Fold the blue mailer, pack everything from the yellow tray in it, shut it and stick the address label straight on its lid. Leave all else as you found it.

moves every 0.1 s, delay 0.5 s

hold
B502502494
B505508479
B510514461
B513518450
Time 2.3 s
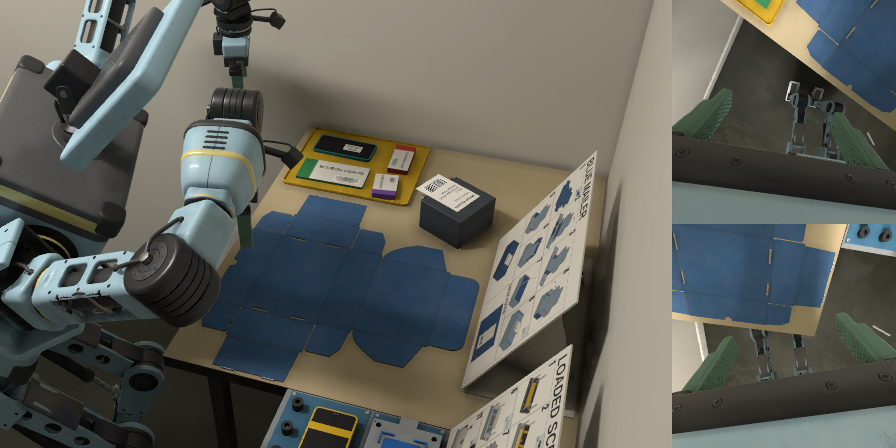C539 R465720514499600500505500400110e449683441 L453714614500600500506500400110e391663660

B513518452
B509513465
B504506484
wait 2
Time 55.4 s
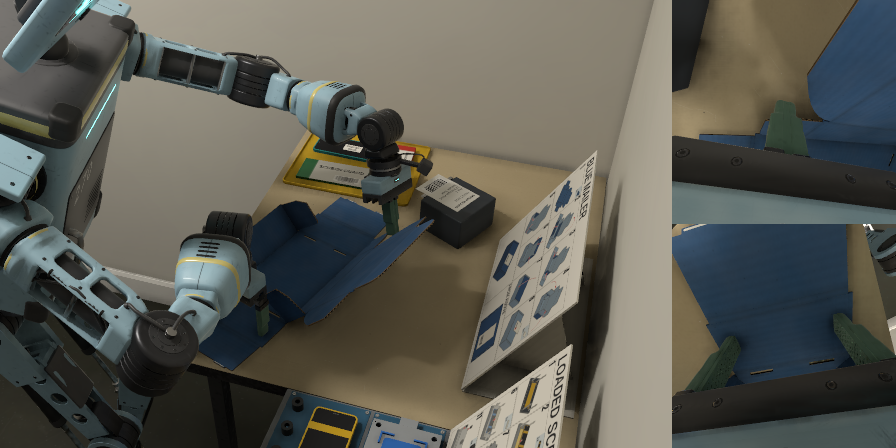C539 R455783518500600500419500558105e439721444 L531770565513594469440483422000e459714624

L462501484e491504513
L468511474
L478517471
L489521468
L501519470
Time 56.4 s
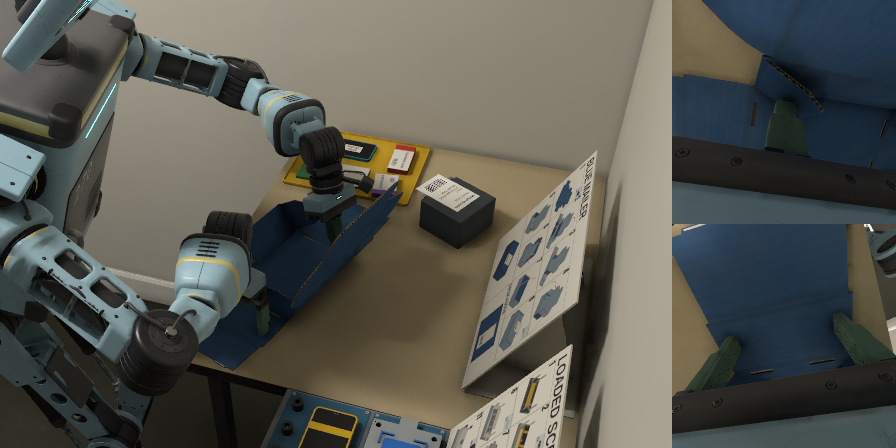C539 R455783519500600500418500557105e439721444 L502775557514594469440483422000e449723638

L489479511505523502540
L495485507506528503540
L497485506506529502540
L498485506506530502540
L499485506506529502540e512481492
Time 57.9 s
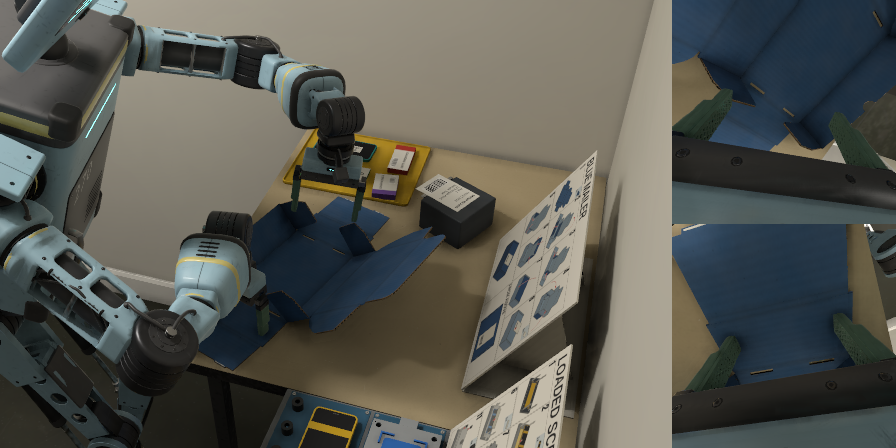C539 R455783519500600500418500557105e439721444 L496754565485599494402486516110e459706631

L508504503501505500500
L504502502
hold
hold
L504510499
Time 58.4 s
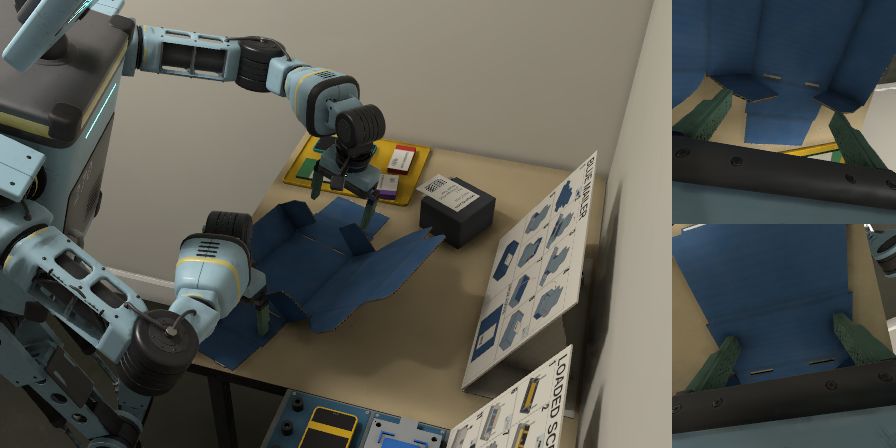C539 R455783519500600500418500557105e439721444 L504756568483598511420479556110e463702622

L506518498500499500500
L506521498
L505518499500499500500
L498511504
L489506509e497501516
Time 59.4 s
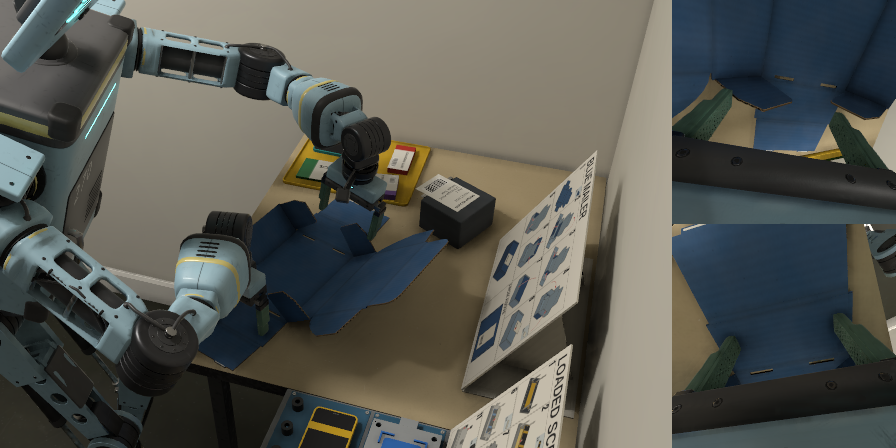C539 R455783519500600501418500557105e439721444 L506763569485598510420482557110e463704619

L486513512
L490515508501500501500
L495516504498500497485
L500515500498500498500
L504514497499500500478
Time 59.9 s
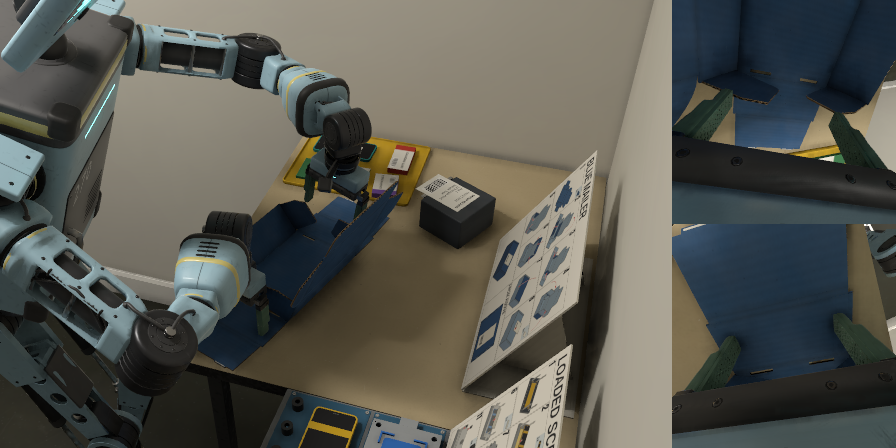C539 R455783519500600501418500557105e439721444 L498762574486599510420483557109e460705630

L506514496499500499500
L506513495498500497488
L507515494497500495500
L506515494495500494500
L503517495497500496500
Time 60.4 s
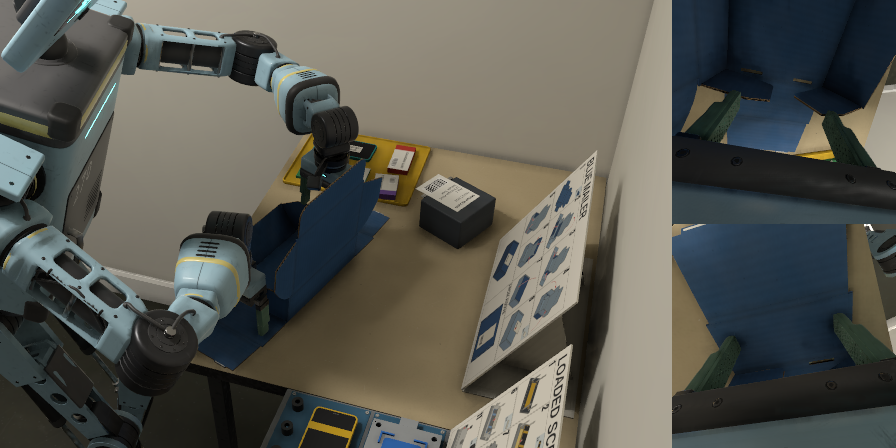C539 R455783519500600501418500557105e439721444 L496764576491599506419489558085e458706636

R500512499 L500519496499500499500
R500501499
R499490498500500500460
R494484491500492500460
R489486484500483500460
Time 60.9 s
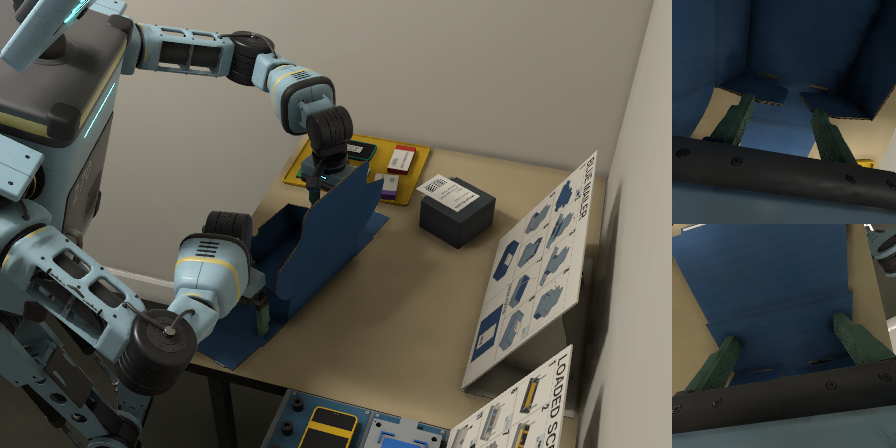C539 R455783519500600501418500557105e439721444 L499765574502600499418502558065e456708638

R488494483500476501460
R492498485500472501460
R493500486500471501460
R493501486500471501460
R493502486501471502460e496488486
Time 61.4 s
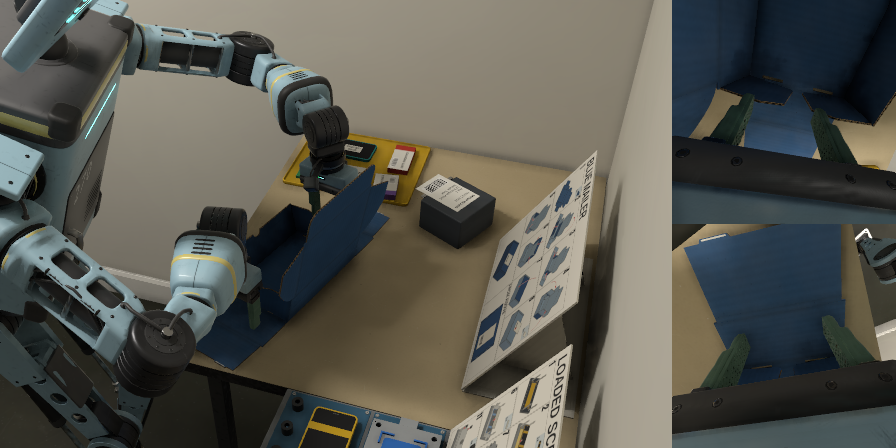C539 R453778516500600500414500551075e439719441 L499765573505600497418506558065e456708639

R493502486501471502471e495488487
R493502485500471501500e494489487
R494502485500471501500
R493502486500471501500
R493501486500471501500
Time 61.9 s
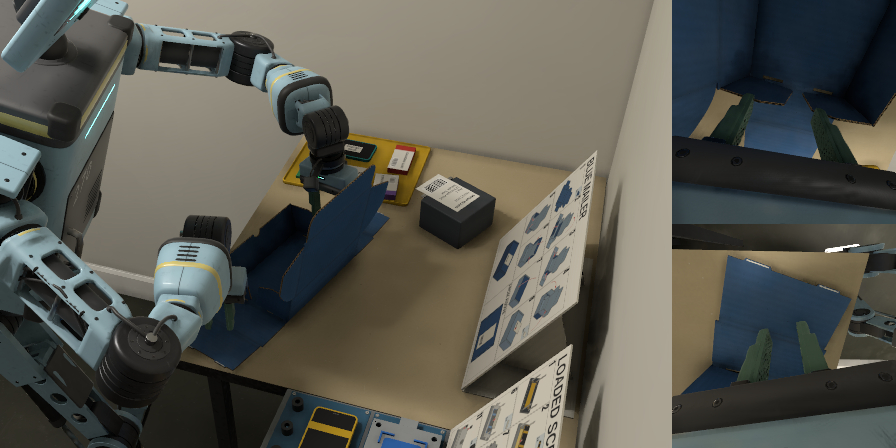C539 R447777508499600501400499501022e436714433 L499765572505600497418506558065e455708639

R493501486501471501500
R494503486501471501500
R494507486500472501500
R495511488500475501500
R498512493500485501500
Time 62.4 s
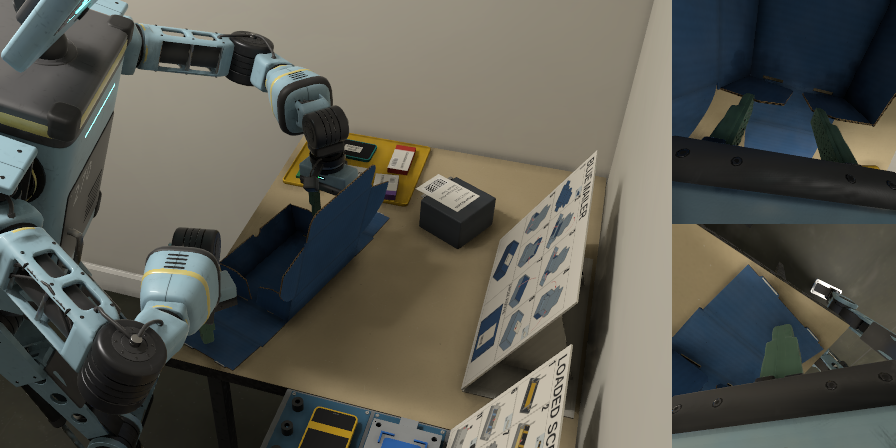C539 R442777500497600500414498449000e433708426 L499765572505600497418506558065e455708639

R501512497
R502512499
R501511500
R502507500
hold
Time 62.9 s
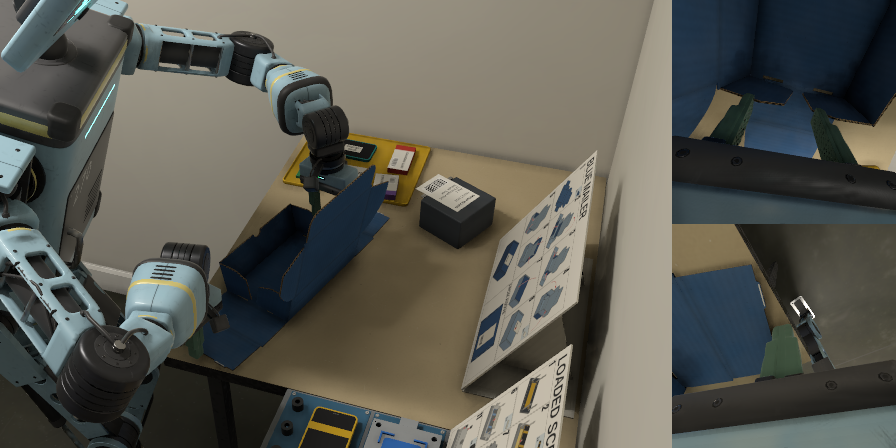C539 R438780494496600500448498414000e428705420 L499765572505600497418506558065e455708639

hold
R504504503 L499521501501500502489
R506502506 L499522501500500500500
R508501509 L499520501500500500500
R508501509500500499500e509499508
R506498505496500490500 L499519501
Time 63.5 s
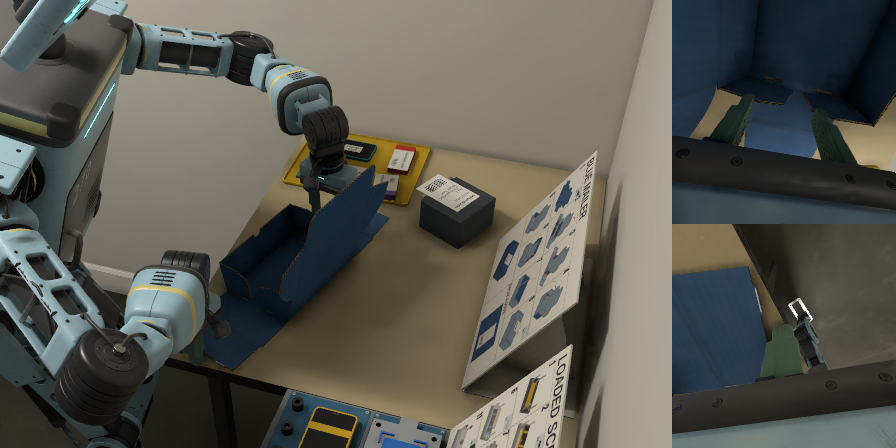C539 R438783493496600500450498414000e427706421 L499765572505600497418506558065e455708639

R505495503491499479500
R505491503489500473500
R506488505490504472500
R507483507495512479500e514512524
R507479509503517490500e513497515
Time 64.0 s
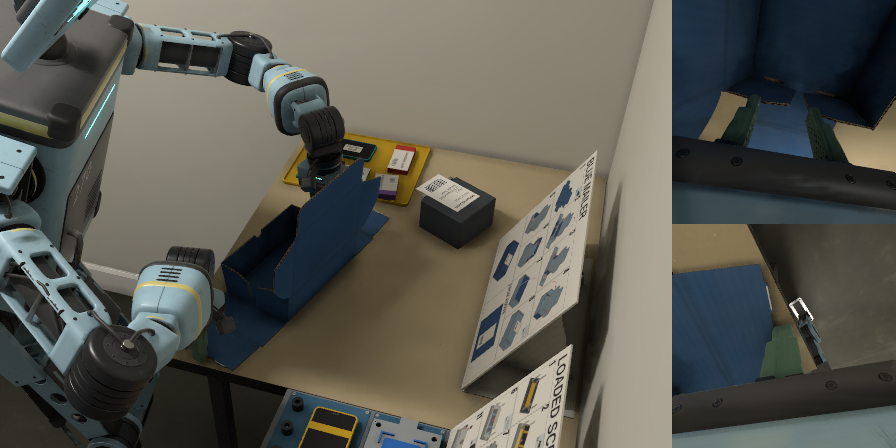C539 R440783495496600499450497414000e430707423 L499766572508600494419510557052e454709641

R508479510513511503500e501481490
R509481512521501511500e482478467
R511482513524493515500e472478460
R513482515523489515500
R515482516517491509500
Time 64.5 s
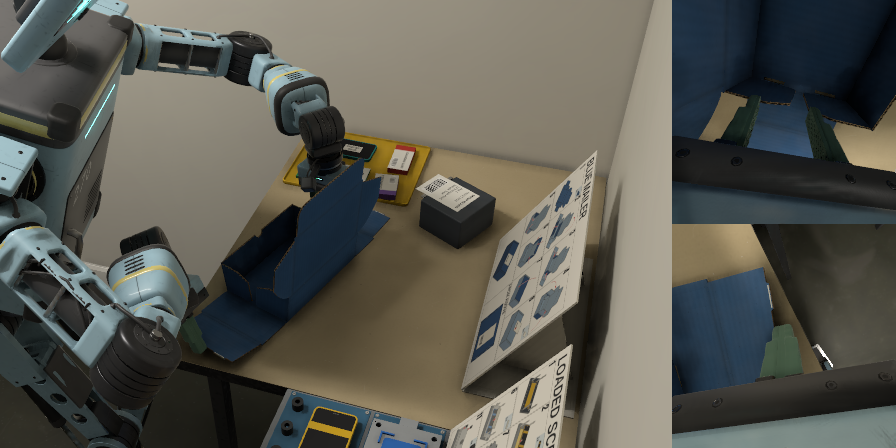C539 R440778496534592481443504418000e436712433 L499766572508600494419510558053e454709641

R515486515510494501500
R513498513507497497500
R512511511507499495500
R510521509508500495500
R509524508508500494500
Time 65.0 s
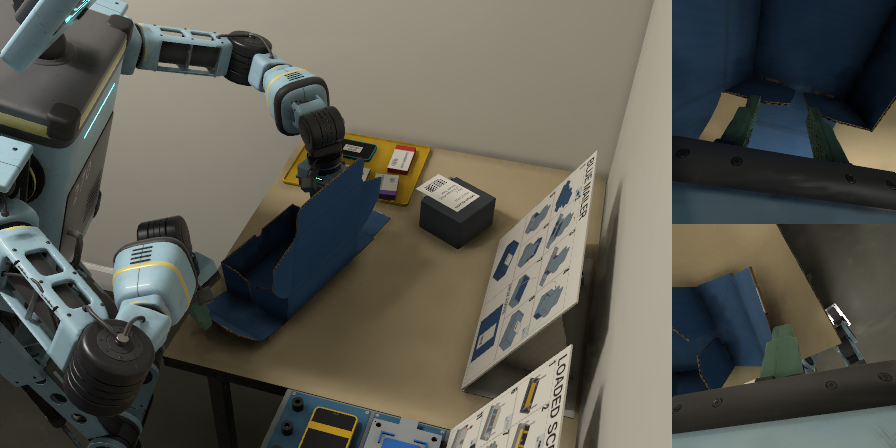C539 R443767502516598511440518422000e429702420 L499766572508600494419510557053e454709641

R510512510510500493500
R511498513511500492500
R513490516512500492500
R513489517512500492500
R509494511508500495500
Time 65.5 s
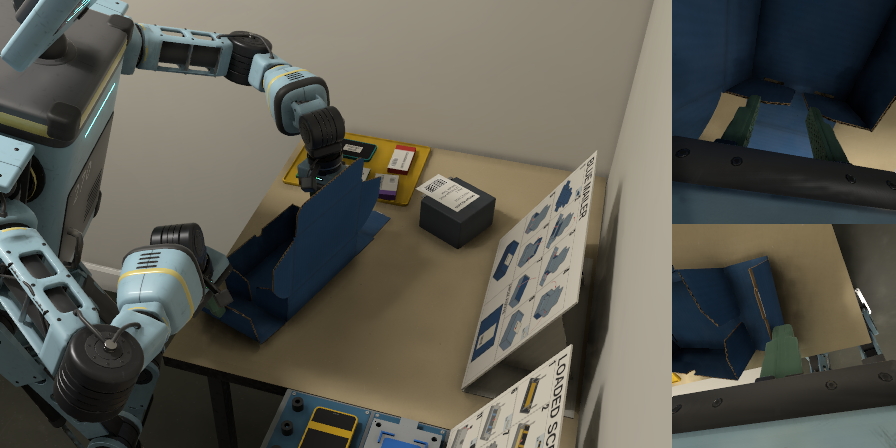C539 R449768509518595527446533423000e427704419 L499766572508600494419510557052e454709641

R505498504504500498500
hold
hold
hold
R494504489494501504500 L499518502503500504511
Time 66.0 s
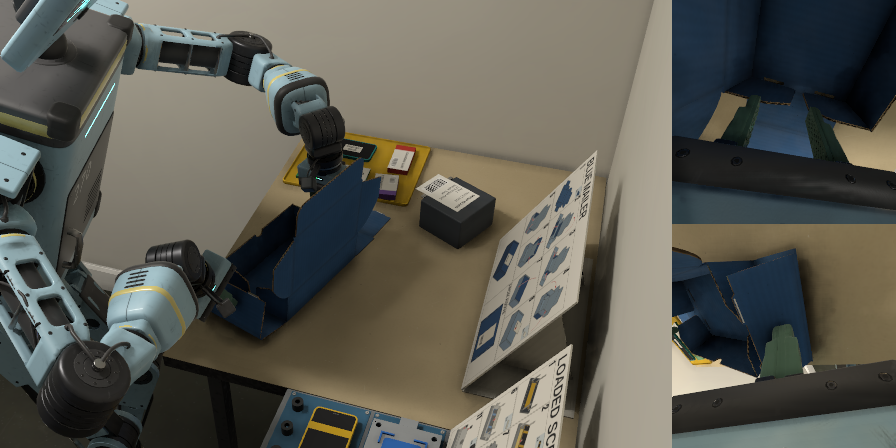C539 R454768515531584544452554431000e422708417 L499766572508600494419510557052e454709641

R486506478489501508500e502488496 L499516502504500506500
R484510475487501509500
R486515478488500509500 L498518502
R494521489491500507500 L498518502503500503500
R503524500494500505500
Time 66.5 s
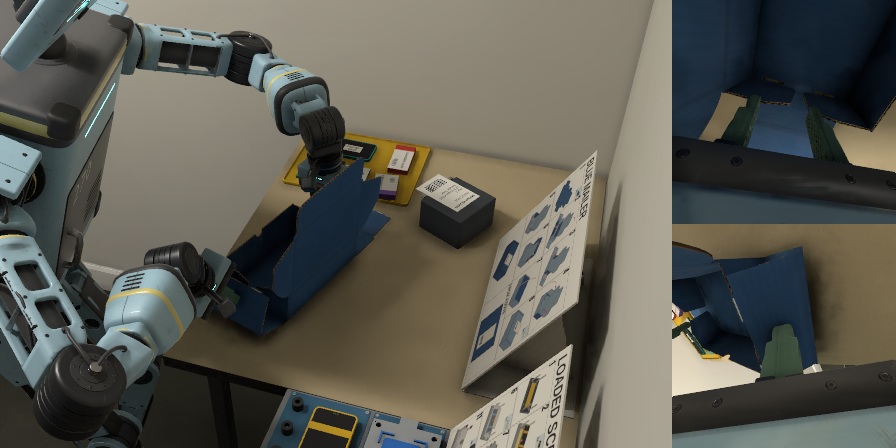C539 R454767516533582547453558433000e421709416 L499766572508600494419510558052e454709641

R508517508
R510513511499500501500
R511508512502500499500
R511503512505500497500
R512497514508500495500
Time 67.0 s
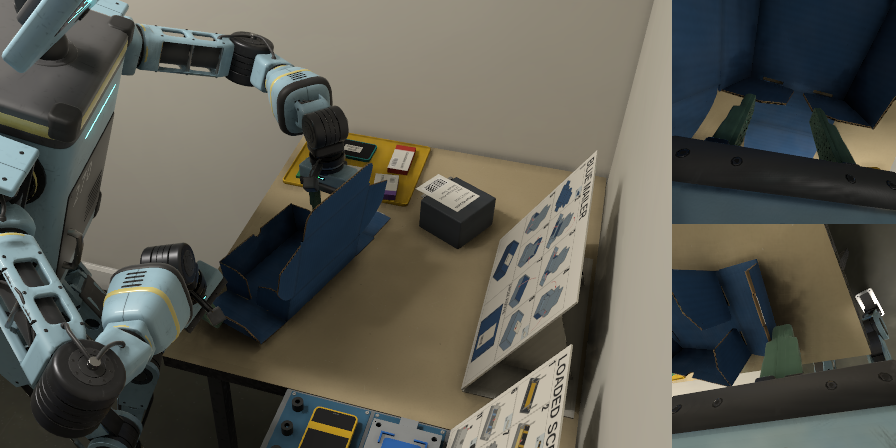C539 R447773506522593530446537424000e422706416 L499765572505600496419507558062e455709640

R513491516510500494500 L500518504
R512486514511500493500
R511487513510500492500
R508493508507500495500
hold
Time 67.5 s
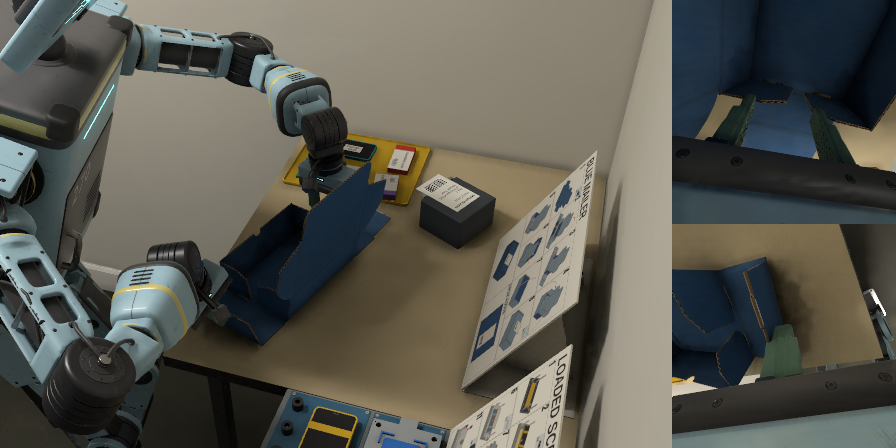C539 R449773509523592532446539425000e424708418 L499765572505600496419506558062e455709639

hold
hold
R495507491491500506500
R488514481482500513500e518489509
R488522481478500516500e525492518
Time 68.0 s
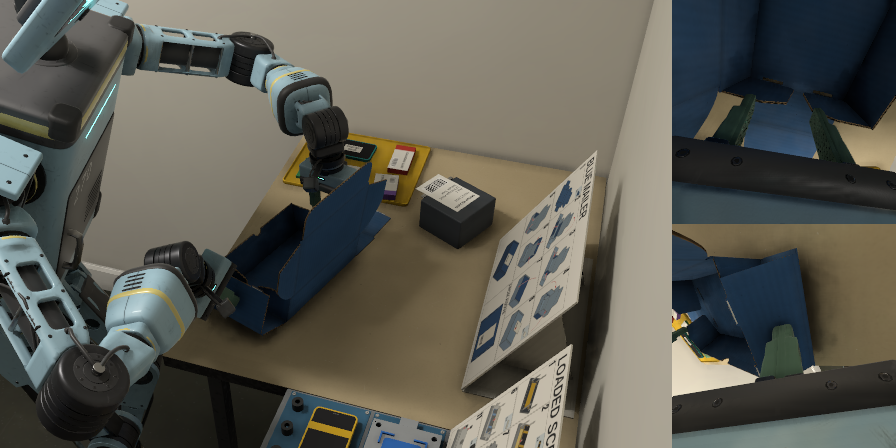C539 R454768516533582546452557433000e421709417 L499765572505600496419506558062e455709639

R492528486478500516500e528500525
R497529493484500512500e521506523
R500525499492500506500e512509516
R501515500
R501507500499500501500
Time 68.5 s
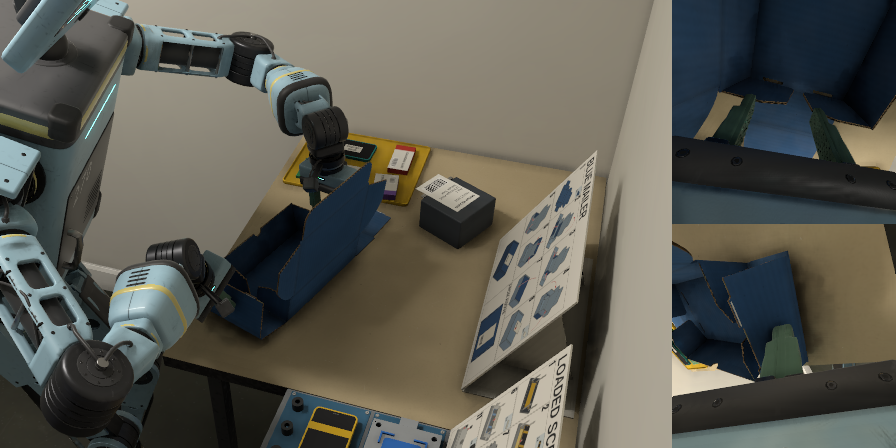C539 R452770513526589536448545427000e424707418 L499765572505600496419506558062e455709639

hold
hold
hold
hold
R502501501
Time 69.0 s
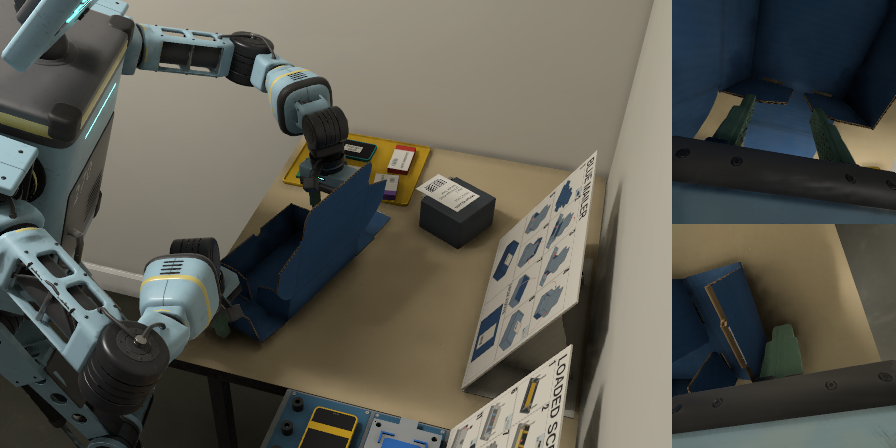C539 R449782509510598515443518420000e433709427 L499765572505600496419506558062e455709639

R503501501
hold
hold
hold
R504500504505500497500
R507498508511500493500
